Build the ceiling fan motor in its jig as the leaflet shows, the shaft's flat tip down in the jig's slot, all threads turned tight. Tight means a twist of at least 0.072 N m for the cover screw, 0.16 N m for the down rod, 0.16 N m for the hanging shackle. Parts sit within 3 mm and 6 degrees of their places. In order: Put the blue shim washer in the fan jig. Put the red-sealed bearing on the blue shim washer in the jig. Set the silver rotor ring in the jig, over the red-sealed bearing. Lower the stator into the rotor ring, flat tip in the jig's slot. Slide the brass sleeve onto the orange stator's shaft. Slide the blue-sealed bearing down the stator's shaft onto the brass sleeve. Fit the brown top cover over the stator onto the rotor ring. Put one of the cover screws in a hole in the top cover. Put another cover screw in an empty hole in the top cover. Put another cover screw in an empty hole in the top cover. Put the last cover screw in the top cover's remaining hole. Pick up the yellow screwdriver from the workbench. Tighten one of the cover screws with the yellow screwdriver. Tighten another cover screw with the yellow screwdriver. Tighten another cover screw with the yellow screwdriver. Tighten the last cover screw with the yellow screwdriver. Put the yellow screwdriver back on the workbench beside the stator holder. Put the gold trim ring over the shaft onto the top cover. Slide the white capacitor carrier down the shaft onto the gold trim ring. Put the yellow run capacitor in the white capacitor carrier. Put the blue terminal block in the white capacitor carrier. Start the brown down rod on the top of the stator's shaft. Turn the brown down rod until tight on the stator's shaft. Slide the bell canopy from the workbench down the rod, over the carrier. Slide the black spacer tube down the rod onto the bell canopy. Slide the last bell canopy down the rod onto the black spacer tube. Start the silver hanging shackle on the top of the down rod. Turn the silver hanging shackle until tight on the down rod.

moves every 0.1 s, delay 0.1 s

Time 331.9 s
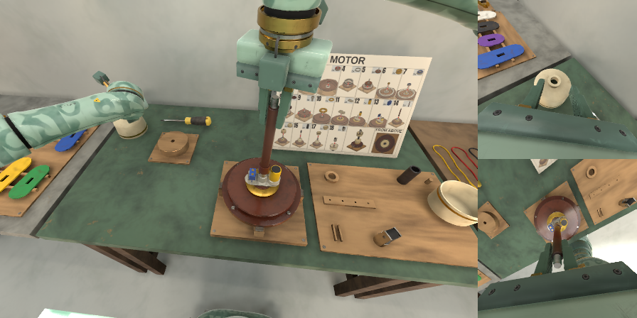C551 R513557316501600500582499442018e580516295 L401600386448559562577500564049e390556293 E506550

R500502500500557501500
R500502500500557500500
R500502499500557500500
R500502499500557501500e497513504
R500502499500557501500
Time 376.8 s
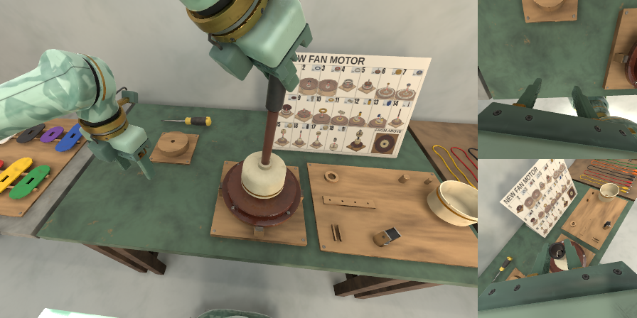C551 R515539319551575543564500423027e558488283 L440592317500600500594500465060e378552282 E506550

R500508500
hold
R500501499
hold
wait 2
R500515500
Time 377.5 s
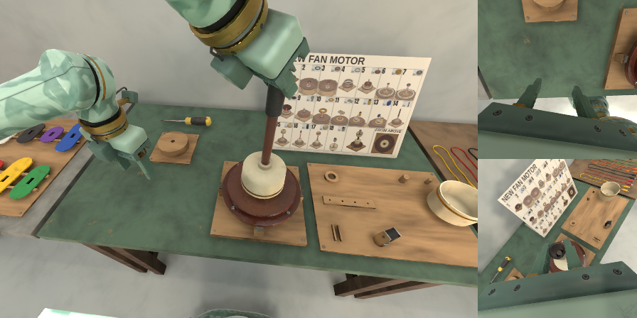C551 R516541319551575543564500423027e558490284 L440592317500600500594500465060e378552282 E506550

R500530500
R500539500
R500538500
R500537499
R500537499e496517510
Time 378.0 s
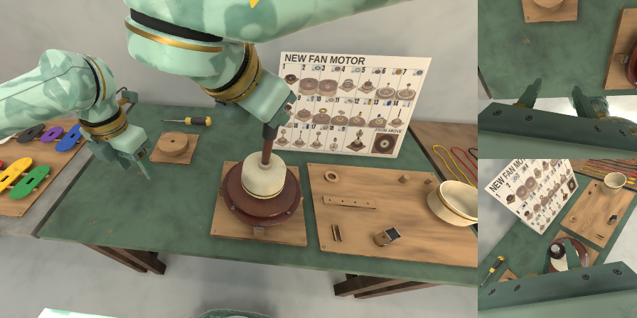C551 R516557319551575543564500423027e558497289 L440592317500600500594500465060e378552282 E506550

R500537500e497516509
R500536500e496518509
R500529499
R500520499
R500510499
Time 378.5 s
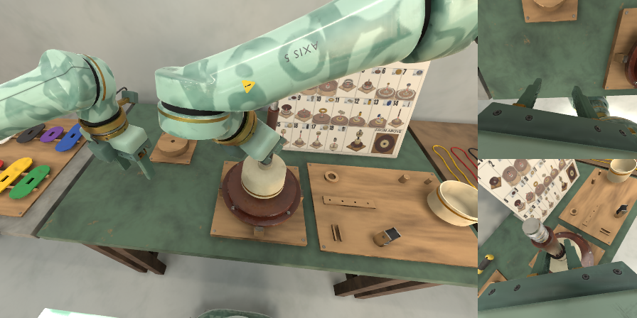C551 R515574319551575543564500423027e555508295 L440592317500600500594500465060e378552282 E506550

hold
hold
hold
R501505500499500501517
hold
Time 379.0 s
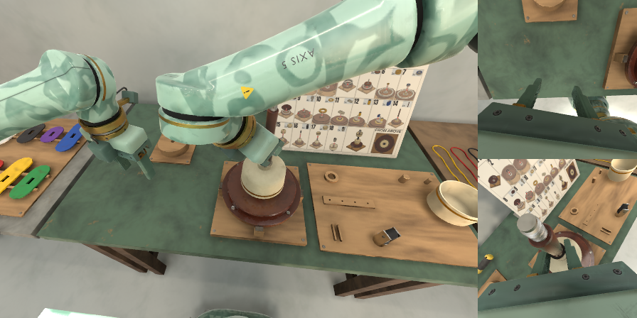C551 R515574319551574543564500423027e555508295 L440592317500600500594500465060e378552282 E506550

hold
hold
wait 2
R500500500
hold
hold
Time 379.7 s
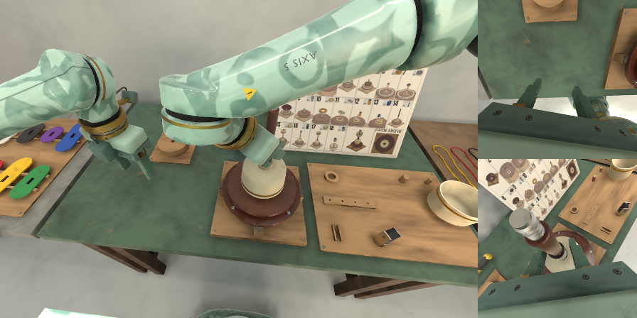C551 R516575319551575542564500423044e556509295 L440592317500600500594500465060e378552282 E506550

R493491493
R485480487
R478468482500498500500
R476461480499497501500
R482454485497494503500
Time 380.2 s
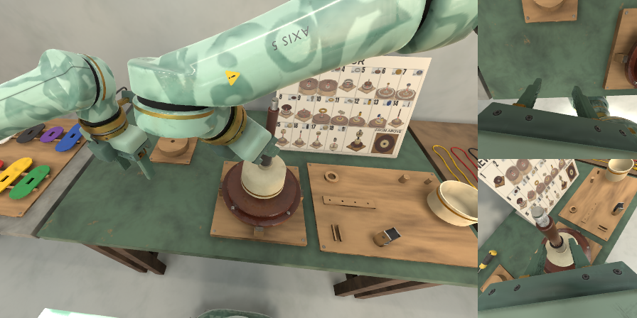C551 R510567314550575543565500424044e551503292 L440592317500600500594500465060e378552282 E506550

R491451491495492504497
R502449497495490504500
R511452498495490503500
R527465498495491503500
R542480498495491503497
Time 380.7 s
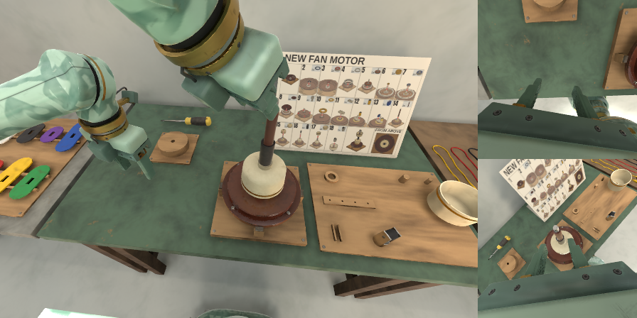C551 R507542310539581543575499434041e557489283 L440592317500600500594500465060e378552282 E506550

R552492499495491503500
R555499499495490503500e564510489
R554502497494490502500e563514485
R554503497494491501497e560515479
R554502497494491501500
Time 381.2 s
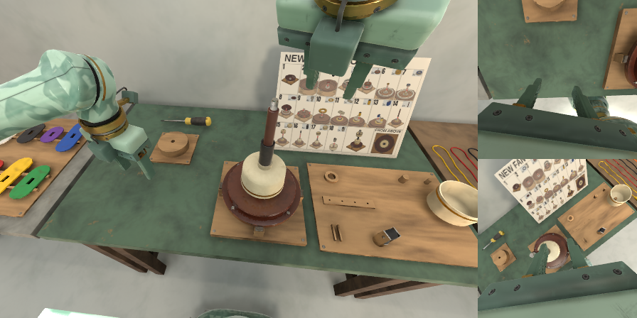C551 R535536310526588541587498450035e595493275 L440592317500600500594500465060e378552282 E506550

R555502498494491502500
R555502497494491502500
R555502497494491501497
R554502497494491500500
R554502497494491500500
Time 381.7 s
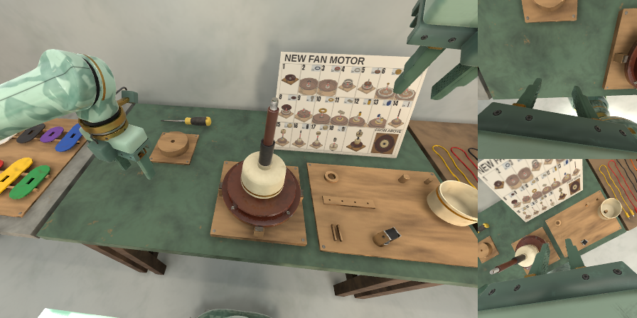C551 R560537309517592536593497465032e616501261 L440592317500600500594500465060e378552282 E506550

R554501497494491500500
R555502498494491500497
R554508498494491500500
R553515497494491500500
R548525497494491499500
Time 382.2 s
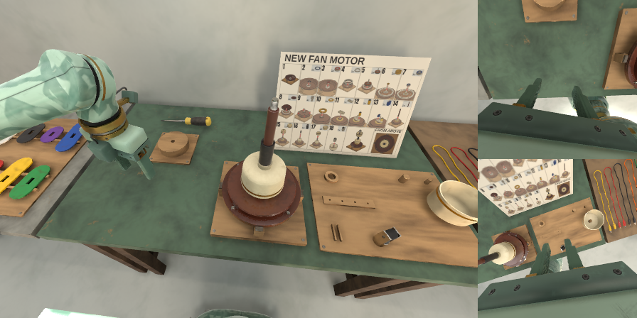C551 R588538308510596528598495482029e630512244 L440592317500600500594500465060e378552282 E506550

R541535498494491499500
R533544499493491499500
R526549499494491498500
R521552498494490498500
R519553497494490498500
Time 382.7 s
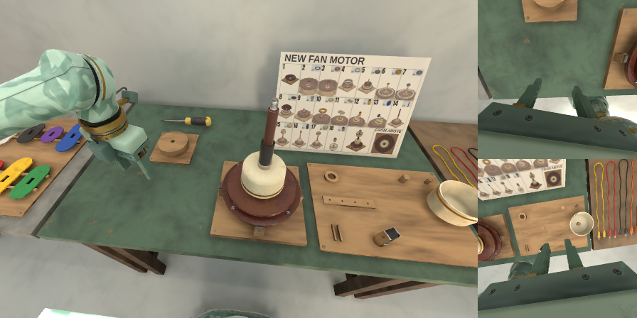C551 R609559307506598518600493502029e636527234 L440592317500600500594500465060e378552282 E506550

R520553498494491499500
R520552498494491499500
R520552498495491498500
R520552498495491498500
R520552498495490498500e501505504
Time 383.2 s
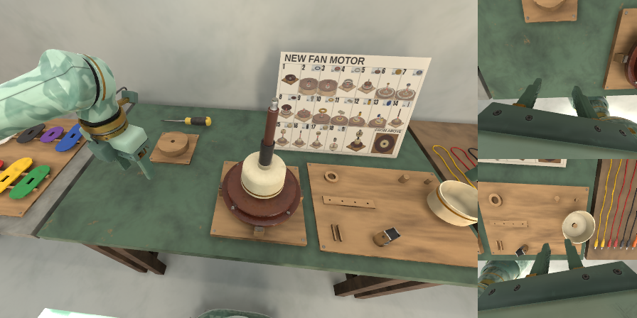C551 R618583306506599509598493518029e637534232 L440592317500600500594500465060e378552282 E506550

R519548499495491497500e500501508
R512531499497495498500
R504512499499498499500
hold
hold
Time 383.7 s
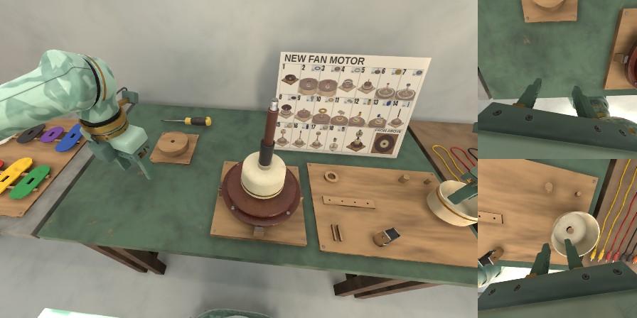C551 R626602305508600502595492530029e637535234 L440592317500600500594500465060e378552282 E506550

R496508498
R492517495
R494522496
R499521499
R501520500
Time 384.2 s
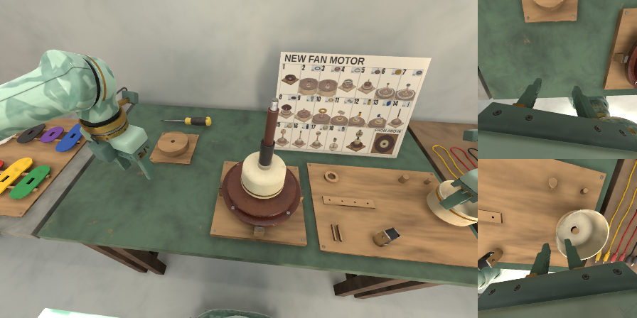C551 R624608304508600502595491530029e637536234 L440592317500600500594500465060e378552282 E506550

R501519500
R501512500
hold
R500501500
R500501499500500500496
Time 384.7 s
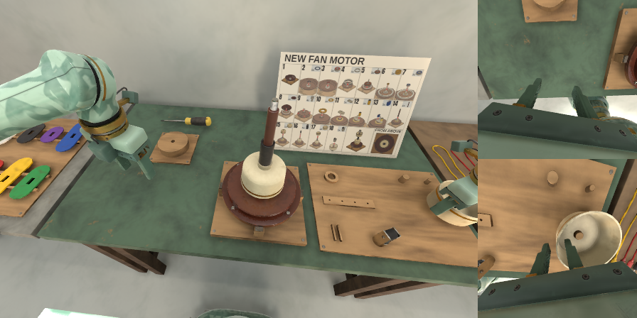C551 R624615304508600502595491530029e637537236 L440592317500600500594500465060e378552282 E506550

hold
R500501500500500500496
R500501500500500500496
R500501500500500500496
R500501499500500500496
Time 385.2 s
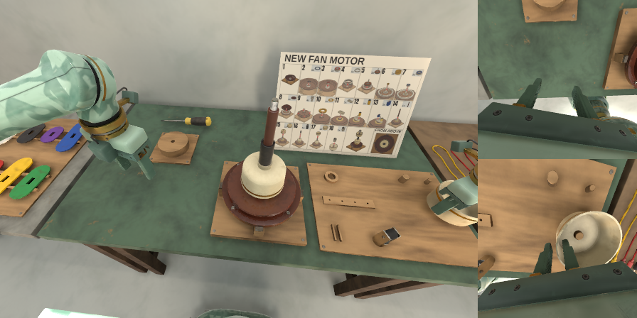C551 R624615304508600502595491530019e637537236 L440592317500600500594500465060e378552282 E506550

R500501499500500500496
R499501500500500500496
R499500500500500500496
R500500500500500500497
R500501500501500500497
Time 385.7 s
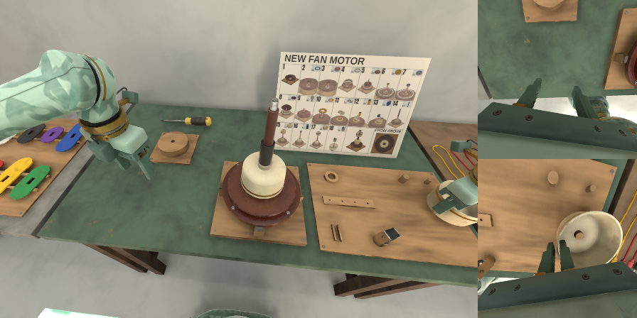C551 R624615304508600502595491530009e637537236 L440592317500600500594500465060e378552282 E506550

hold
R500501499500500500497
hold
hold
hold
R500488500
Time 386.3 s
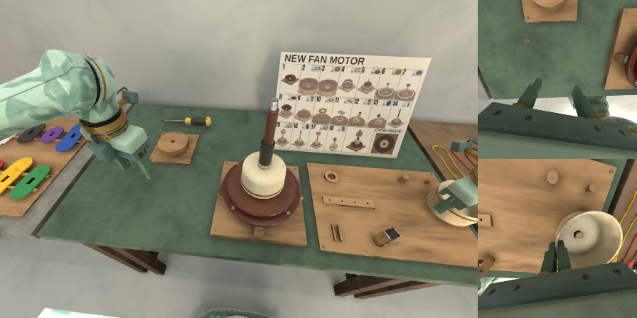C551 R624615304508600503595491530004e637538236 L440592317500600500594500465060e378552282 E506550

R499475500500500500505
R496462499
R492456499
R481456499
R470461499
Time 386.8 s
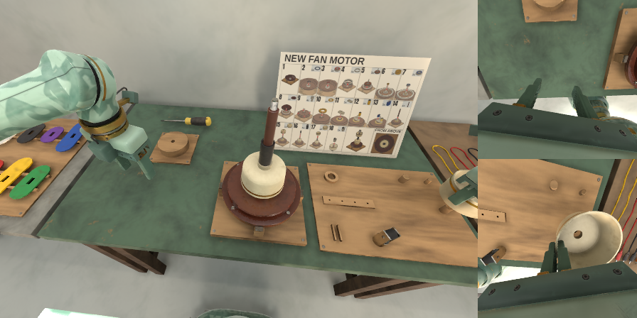C551 R622598304508600503595491530004e637535233 L440592317500600500594500465060e378552282 E506550

R463465499
R460466498
R460467498
R460467498
R460467499
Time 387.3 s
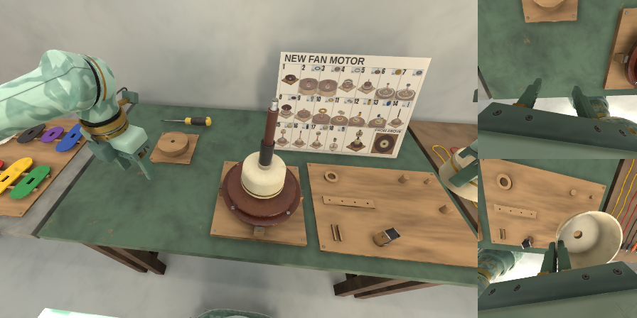C551 R605581303509600503595491530004e636530238 L440592317500600500594500465060e378552282 E506550

R459467499
R459467499
R460467498
R460467498500500501500e483474523
R460468498e481473522
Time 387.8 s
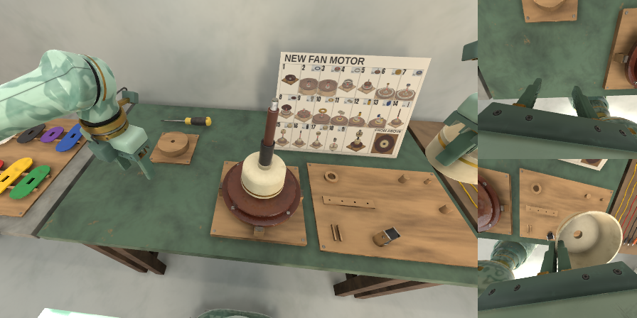C551 R584563302509600503595491530004e630519250 L440592317500600500594500465060e378552282 E506550

R460467499e478472522
R460467499
R460467498
R460468498
R460469498
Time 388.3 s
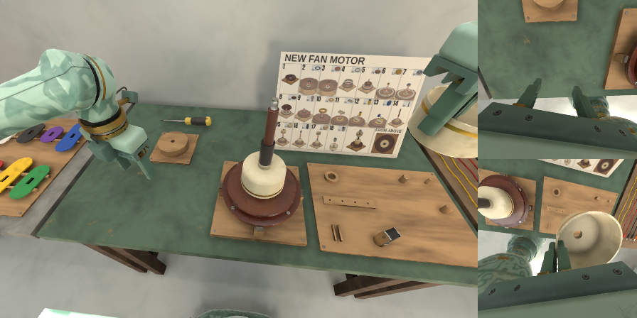C551 R564545302509600502595491530004e619505261 L440592317500600500594500465060e378552282 E506550

R459470498
R457474498
R454479498
R451486498
R449493498
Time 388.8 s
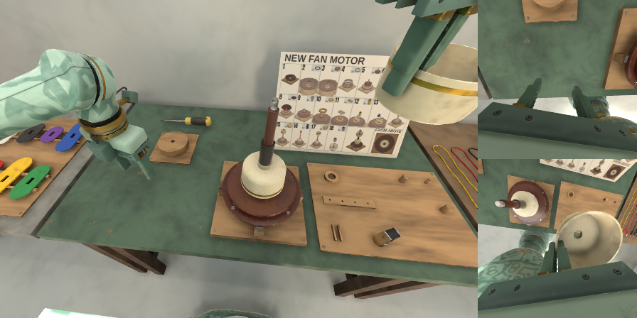C551 R539530301509600502595491530004e597491273 L440592317500600500594500465060e378552282 E506550

R449501498
R449505498
R449508498
R452508499
R466507499
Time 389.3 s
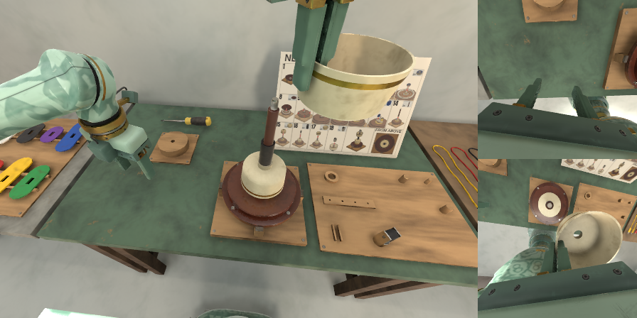C551 R515530300509600502595491530004e579489280 L440592317500600500594500465060e378552282 E506550

R483504500
R496502500
hold
hold
hold
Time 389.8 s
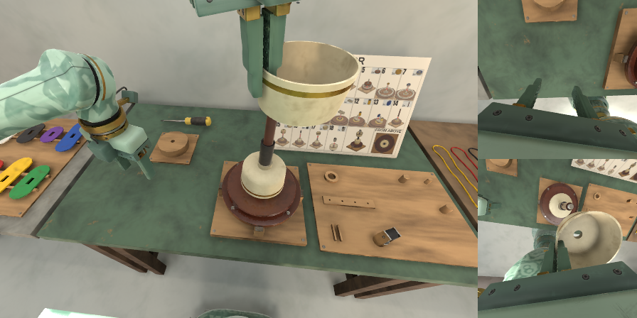C551 R505531299508600502595492530004e570490283 L440592317500600500594500465060e378552282 E506550

R496501513
R493502527501500501500
R490502534
R491502532501500501500
R495502519
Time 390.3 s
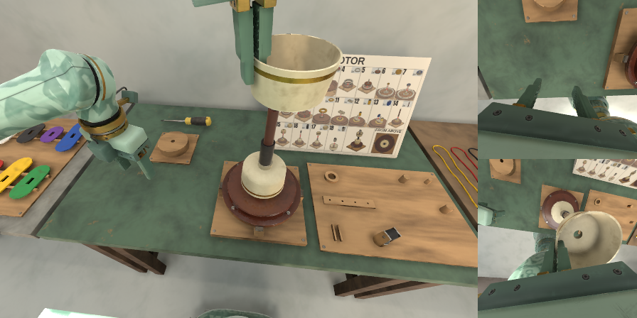C551 R503532308507600503595492530004e566491284 L440592317500600500594500465060e378552282 E506550

R499505507
R500513500
R500521499
R500521500
R500515500
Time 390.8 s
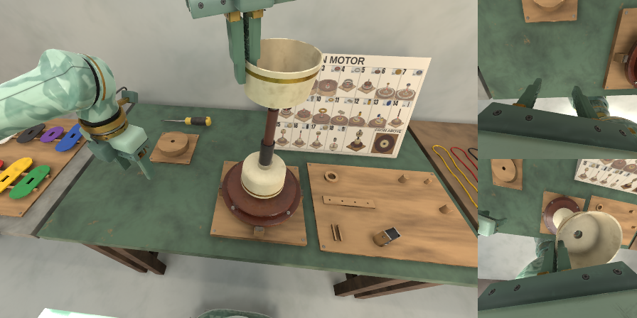C551 R501537314507600503595492530004e564494287 L440592317500600500594500465060e378552282 E506550

R500508499
hold
hold
hold
R500516499
